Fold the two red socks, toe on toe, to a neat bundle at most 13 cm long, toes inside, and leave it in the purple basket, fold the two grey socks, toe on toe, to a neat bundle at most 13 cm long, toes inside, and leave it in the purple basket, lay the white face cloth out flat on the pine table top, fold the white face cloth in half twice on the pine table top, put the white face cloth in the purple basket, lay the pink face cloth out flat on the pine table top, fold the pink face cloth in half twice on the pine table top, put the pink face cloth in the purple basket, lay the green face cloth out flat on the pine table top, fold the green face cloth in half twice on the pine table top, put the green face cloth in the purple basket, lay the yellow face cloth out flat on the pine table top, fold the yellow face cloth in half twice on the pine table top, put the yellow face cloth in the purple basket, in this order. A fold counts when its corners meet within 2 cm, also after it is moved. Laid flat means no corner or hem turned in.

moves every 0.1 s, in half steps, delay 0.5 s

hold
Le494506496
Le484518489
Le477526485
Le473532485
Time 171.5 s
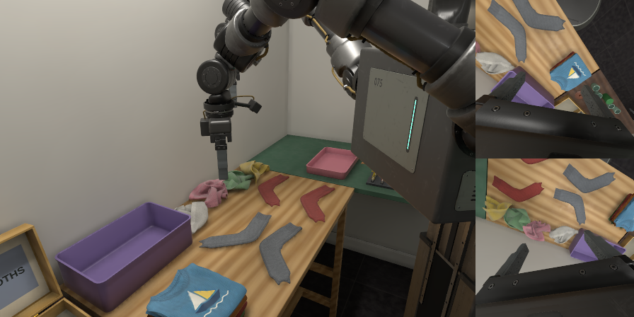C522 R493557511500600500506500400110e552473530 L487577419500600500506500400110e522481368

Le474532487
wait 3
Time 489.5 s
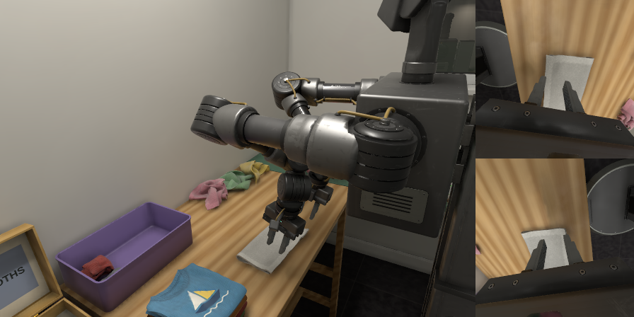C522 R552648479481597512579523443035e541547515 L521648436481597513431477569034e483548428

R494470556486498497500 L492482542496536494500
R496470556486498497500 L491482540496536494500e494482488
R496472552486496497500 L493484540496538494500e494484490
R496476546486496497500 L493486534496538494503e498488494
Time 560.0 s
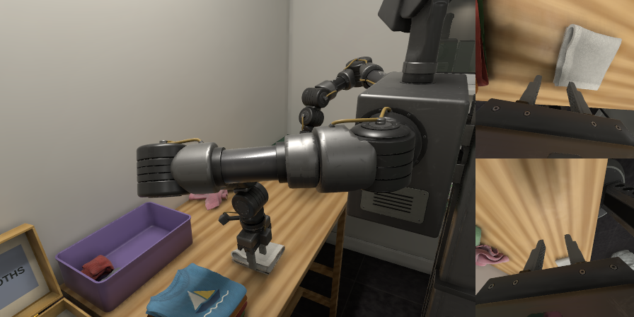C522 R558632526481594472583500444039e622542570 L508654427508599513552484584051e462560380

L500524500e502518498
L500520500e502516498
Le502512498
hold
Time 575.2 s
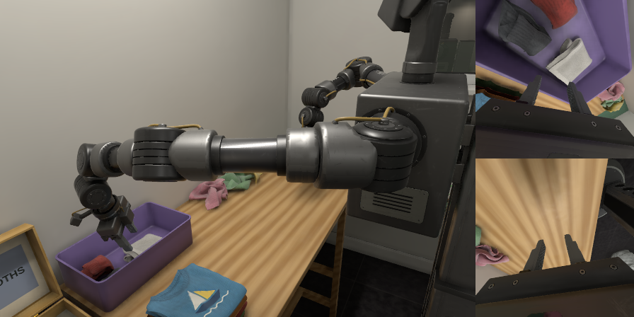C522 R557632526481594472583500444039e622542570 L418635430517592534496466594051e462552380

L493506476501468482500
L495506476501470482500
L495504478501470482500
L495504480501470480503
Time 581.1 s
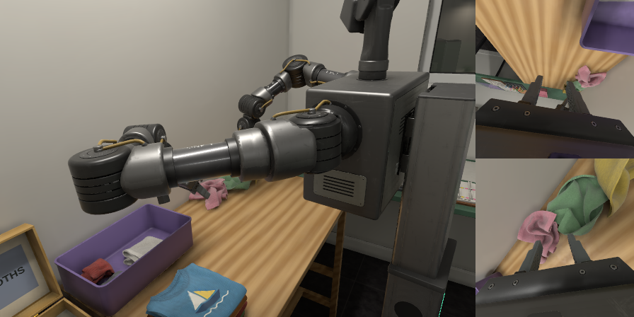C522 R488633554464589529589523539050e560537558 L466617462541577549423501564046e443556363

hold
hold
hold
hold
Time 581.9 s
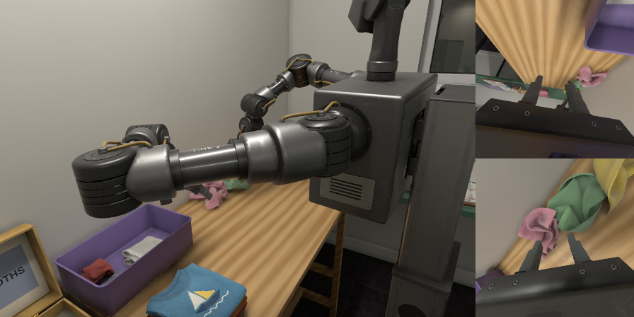C522 R489631551463588530589524539050e559537557 L469616459540577550423500563046e444556363

R550492490466520505500 L500526558493510526500
R550492488466520503500 L496530564493508526500
R550492488468522503500 L494532568493508526500
R551492486468522505500 L497532570495510528497
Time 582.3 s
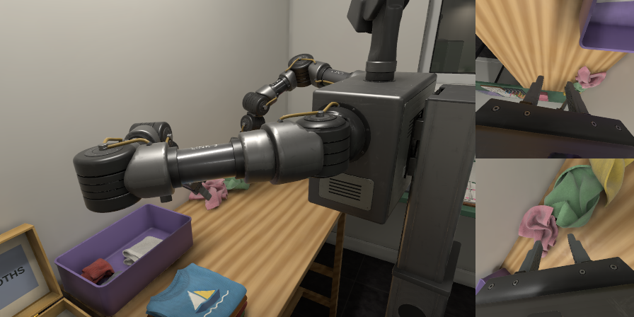C522 R492631551464590523591528531050e562537560 L467618463536581547425495566043e443555367

R551492484468520505500 L498532568495510528500
R547492484468520505500e569510527 L498532566495510528500
R539494477466518499500 L498534566493510522496
R531496473466516495497 L500538566491510516500
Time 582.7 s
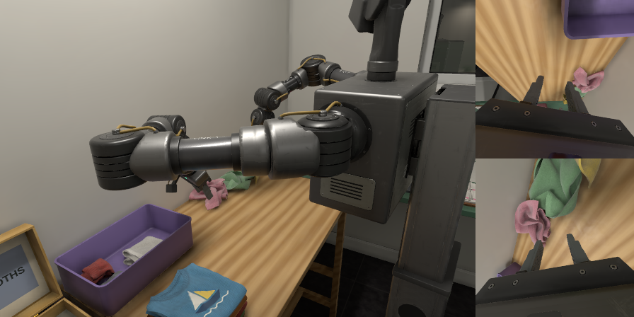C522 R502630549463593507593536510047e575539568 L467623474524588541431486571043e441554384

R527496469466514493497 L500544568492510512500e531508593
R527496469466514493497 L499548572492512512500e537508591
R527496469466514493500 L499550574494512512500
R525496469466512493500 L501550574493512514497
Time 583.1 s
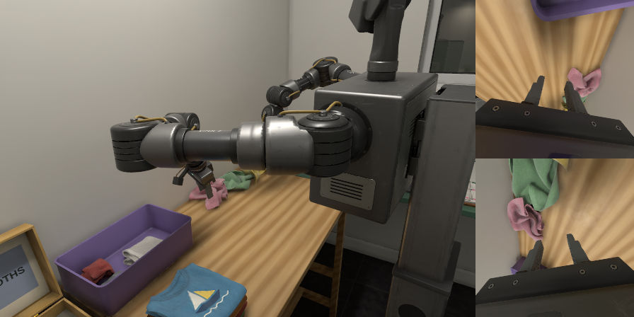C522 R511628545460592493591539489047e589541574 L467630488510593536440477576039e443554403

R525496469466512493500 L499548574491510514500
R523494471466514493500 L499548570492510512500
R521494473466514493500 L500544564492512512500
R519494473466514495500 L500540558494512512500
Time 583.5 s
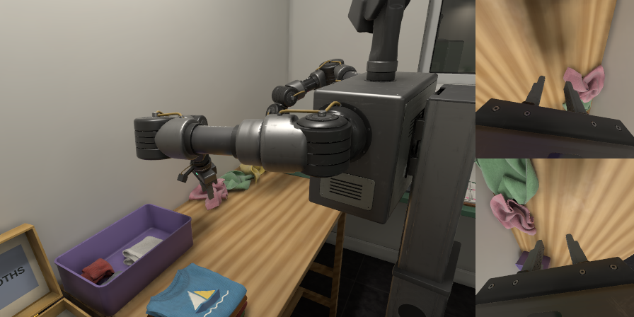C522 R517628540463590476591530471044e596544577 L466639502505595530448477582039e449556421

R517496477466514495500 L498534550494512512500
R513494480468514493500 L499528538494510512500
R506496488480508495500 L499514524496506510500
L500504508498502504500
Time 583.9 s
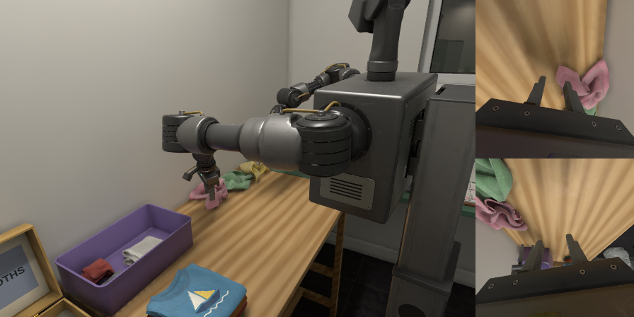C522 R521627534464584459589517457044e603548578 L467648516499597524456478587036e460560440

L498500500
hold
hold
L492526496492496498500
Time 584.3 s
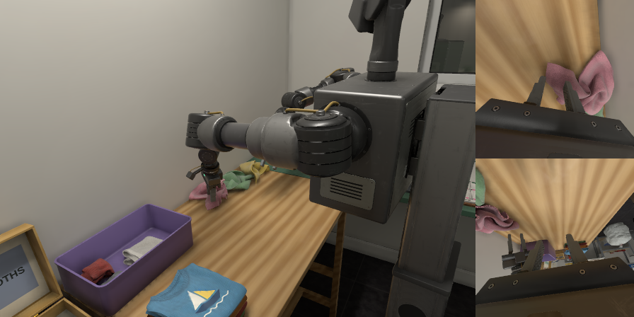C522 R524626530463575445585503447044e609553579 L467655525494598520465479591036e474564454

L486548491486490495500
L490548492
L496532498
L498522498
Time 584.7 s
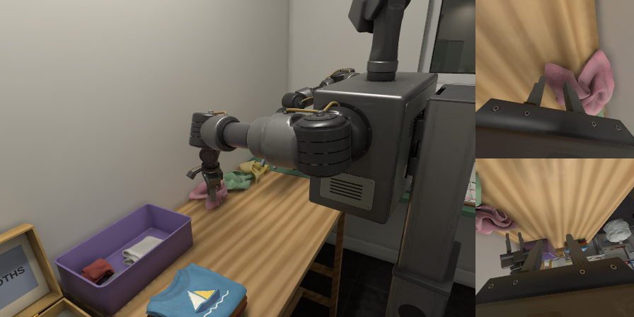C522 R524626529463574444585502447044e609553579 L466655526493598519466480592036e476564456

L500520498500500500500
L500516498
L500514500
hold
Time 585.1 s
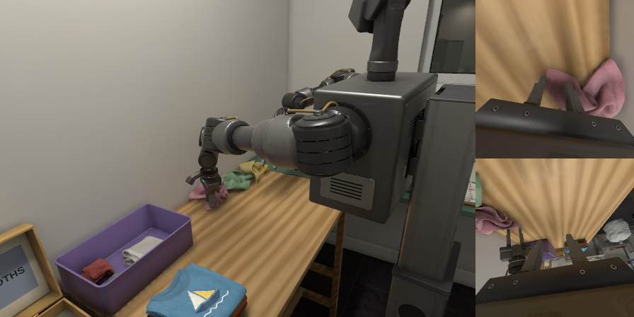C522 R524626529463574444585502447044e609553579 L464662525494599513461486591036e484570461

hold
hold
L500508502500500500496
L498508502
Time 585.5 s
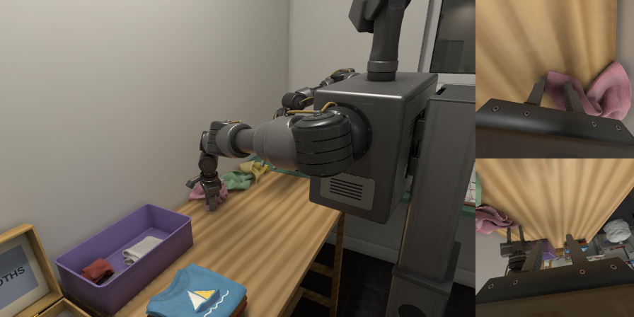C522 R524626529463574444585502447044e609553579 L464666524494599513461486591036e487573462

L498508504
L498508506498500498496
L498508506e530510513
L498506508500500500496e520508509
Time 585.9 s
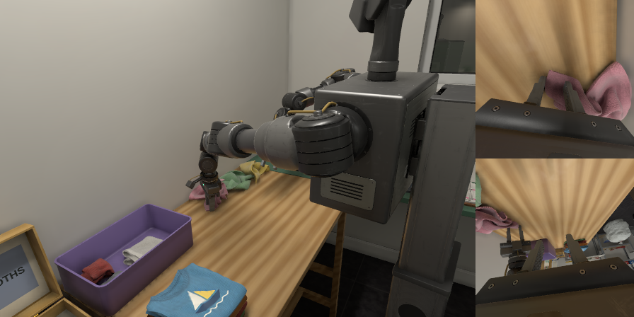C522 R524626529463574444585502447044e609553579 L464666524494599513461486591036e487573462

L496506508e514506505
L498506508500500500496
L498506506
L498504506500500500496
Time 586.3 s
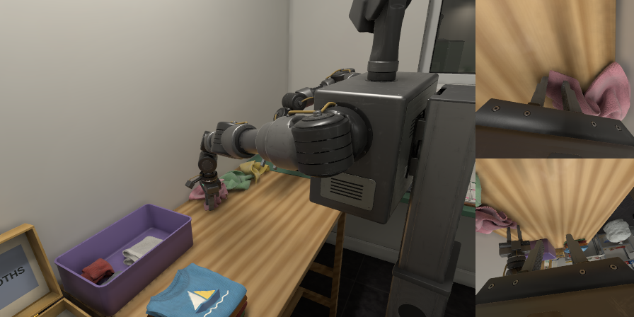C522 R524626529463574444585502447044e609553579 L464666525495599512461487591028e491574464

L498504506e504504500
L498504504500500500496e498500498
Le496498500
L500504498500500500497
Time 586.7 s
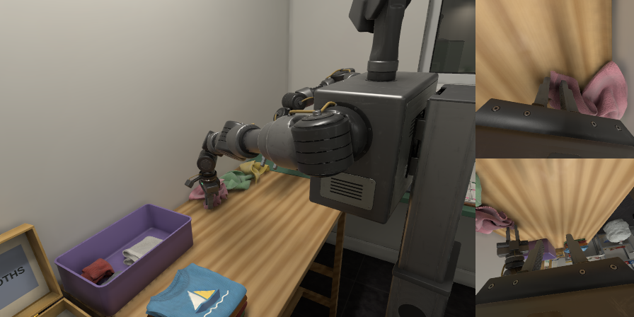C522 R524626529463574444585502447044e609553579 L463666527495599513461486591020e494575465

hold
L502504498498500500497
hold
hold
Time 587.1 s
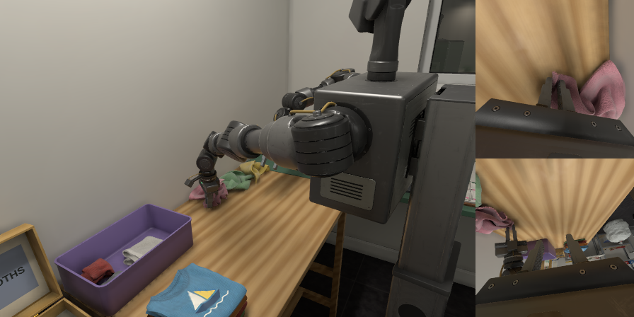C522 R524626529463574444585502447044e609553579 L463666528495599513461486591012e496576466

hold
L500504498500500500497
hold
L502498492502498500500
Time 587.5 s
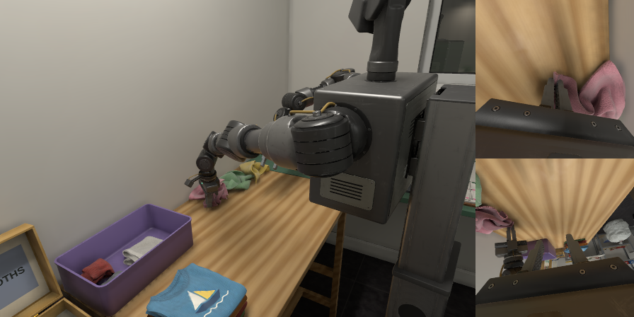C522 R524626529463574444585502447044e609553579 L463666528494599513461486591005e495576466

L504484488502498500506
L507470486502500500500
L507458486502502500500
L509452484
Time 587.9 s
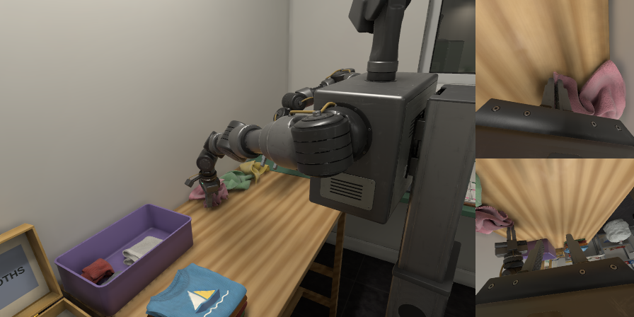C522 R524626529463574444585502447044e609553579 L463666528494599513461486591004e496576466

L511446482502500502500
L511440478500498506500
L511432474496498508500
L511424470492498510500
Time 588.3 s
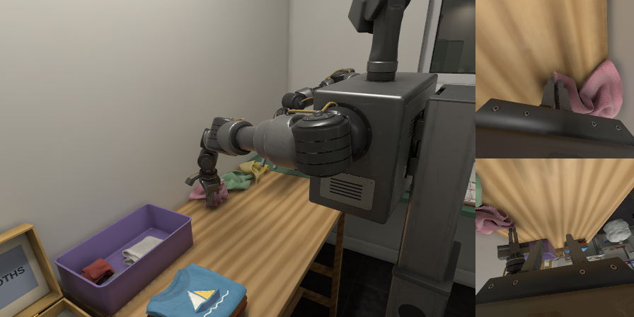C522 R524626529463574444585502447044e609554579 L464662526494599514461485591005e488571463

L513418468490498510500
L515414469490496510500
L515412469490496510500e504420500
L513414466490496512500e514406503
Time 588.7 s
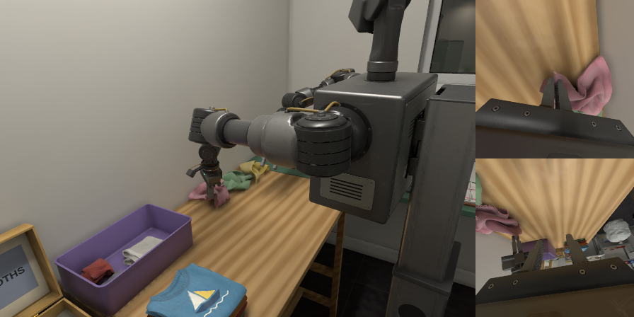C522 R524626529463574444585502447044e609554579 L466651523491598515461483590005e476561456

L515416463488498512500e522398501
L517420461490498510500e524400497
L518420459490496508500e526402493
L518422457490496508500e526408487
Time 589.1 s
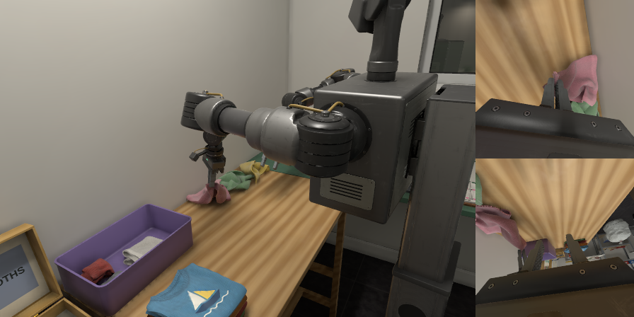C522 R524626529463574444585502447044e609554579 L468635517484598509460485591005e472550454

L518422455490496508500e531412485
L518422455490496508500e531416481
L518424453490496508500e537416479
L520426453492496506500e539418477
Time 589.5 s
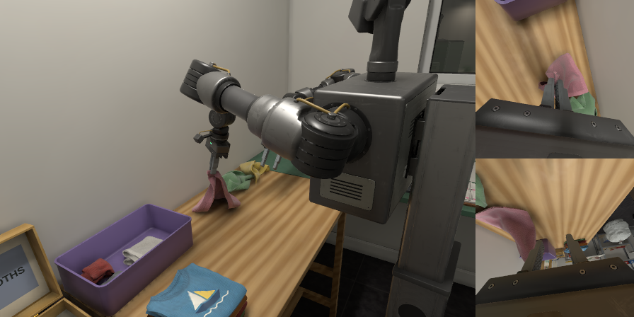C522 R524626529463574444585502447044e609554579 L471619510476597502460488591005e475531453

L520430453492496506500
L518436451490496508500e533438477
L518444451490498508500e537440477
L520456449492498504500e525448471
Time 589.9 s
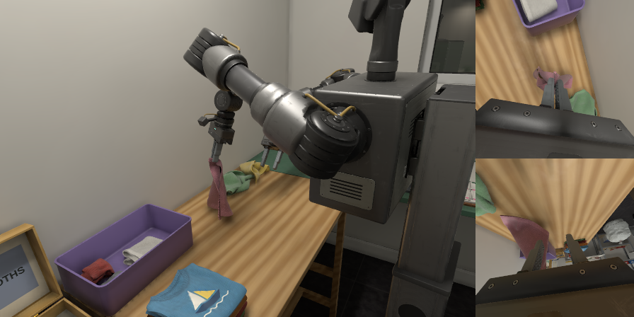C522 R524626529463574444585502447044e609553579 L474603501471596496458492590005e481513450

L522464445494498498500e505458462
L522474441e490468456
L518476439496500494500e486470455
L518480445
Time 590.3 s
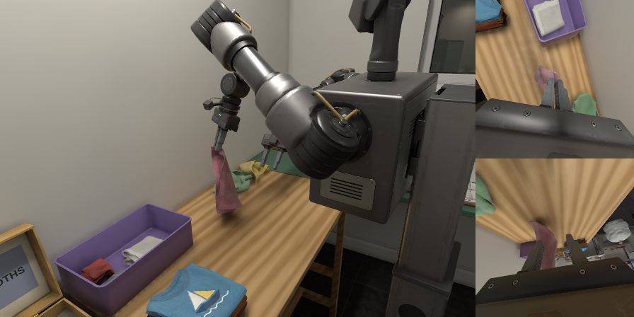C522 R524626529463574444585502447044e609553579 L478590491466594489456494590005e487498446

L518486455496500496500
L513504470
L509522484498500498500
L504534494
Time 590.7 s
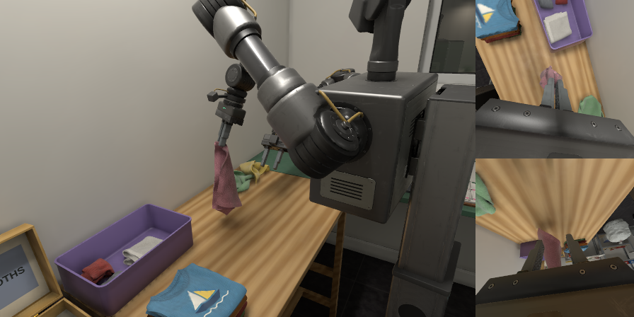C522 R524626529463574444585502447044e609553579 L482583481467593487456497590005e490489439

L502534496
L502522496
L502508498
hold
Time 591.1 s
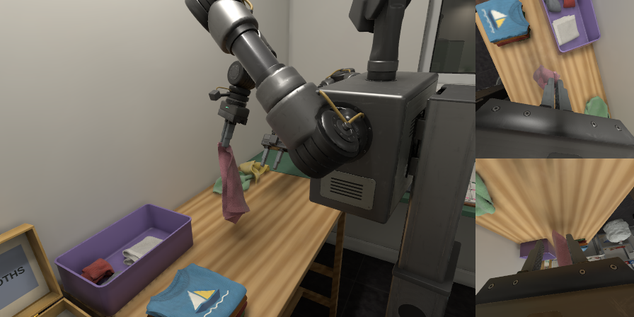C522 R524626529463574444585502447044e609553579 L485582472469594485456500590005e487486432

hold
hold
hold
hold
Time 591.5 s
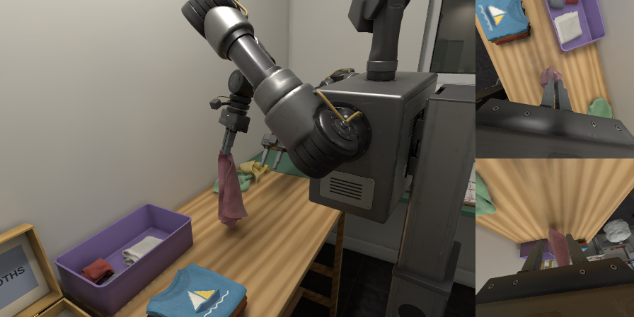C522 R524626529463574444585502447044e609553579 L486588472469594485456500590005e485489434

hold
hold
hold
hold
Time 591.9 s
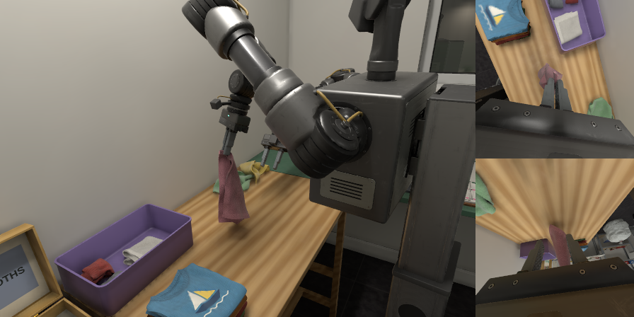C522 R524626529463574444585502447044e609553579 L486588472469594485456500590005e485489434

hold
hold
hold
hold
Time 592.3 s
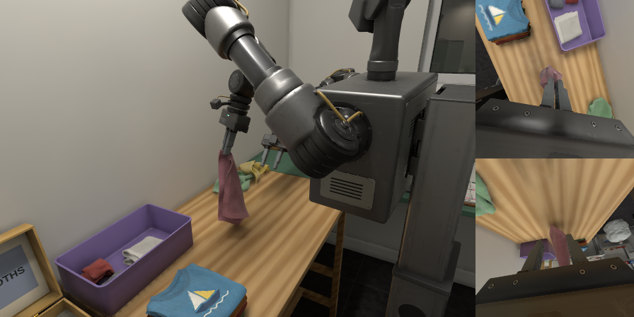C522 R524626529463574444585502447044e609553579 L486588472469594485456500590005e485489434

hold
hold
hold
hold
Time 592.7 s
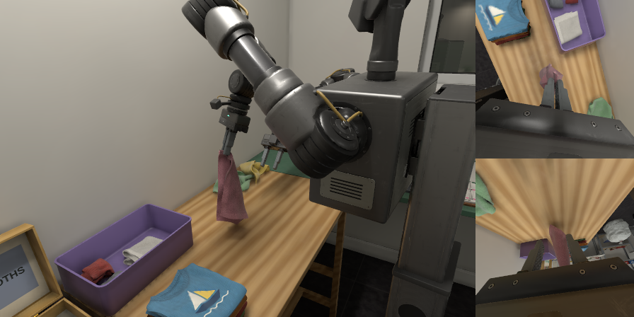C522 R524626529463574444585502447044e609553579 L486588472469594485456500590005e485489434

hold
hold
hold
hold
